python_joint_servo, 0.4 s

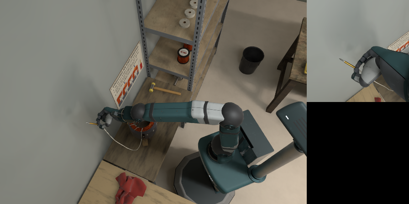R joints 29 1 105 16 87, 599 -258 1513, 87 21 -45, 8 -95 -29, 0, tips 18 35 106, 19 50 108, 7 45 63. Torso joints 867. Base. Camera 443 246 2517, -11 -46 -88, -94 35 -6
arm.servo_j([0.505, 0.009, 1.841, 0.282, 1.521])
arm.gripper.move(0.000)
arm.move_thumb(0.018, 0.035, 0.106)
arm.move_index(0.019, 0.050, 0.108)
arm.move_middle(0.007, 0.045, 0.063)
torso.move(0.867)
base.move(0.000, 0.000, 0.000)

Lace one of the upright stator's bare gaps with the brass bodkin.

arm.servo_j([0.562, -0.002, 1.591, 0.431, 1.589])
arm.move_thumb(0.019, 0.040, 0.104)
arm.move_index(0.020, 0.045, 0.105)
